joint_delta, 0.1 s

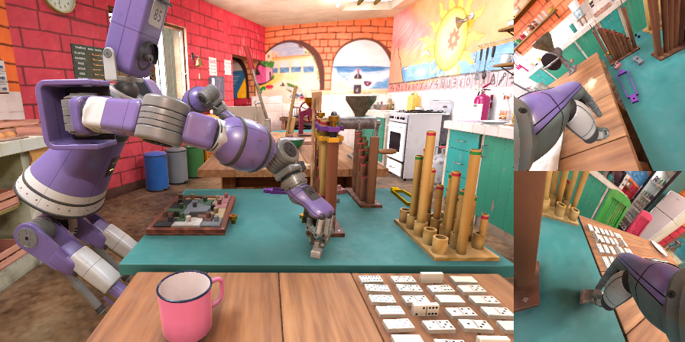R joints 123 39 -111 74 57 -66 92, 670 -300 795, 0 0 -100, 74 -68 0, 1, tips 15 35 124, 16 59 125, 7 43 68, -10 40 60. L joints 62 86 -15 140 67 -83 60, 421 300 951, 0 0 -100, -99 -16 0, 14, tips 15 -26 125, 15 -67 125, 6 -44 74, -10 -40 66. Torso joints 330. Base. Camera 551 -998 1128, -3 97 -22, 100 3 -1

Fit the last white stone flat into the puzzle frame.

R508504504506504492495499t502513495i502487495m500500498r500501498 L499501500500500501500501t500500500i500500500m500500499r500499500 B500500500
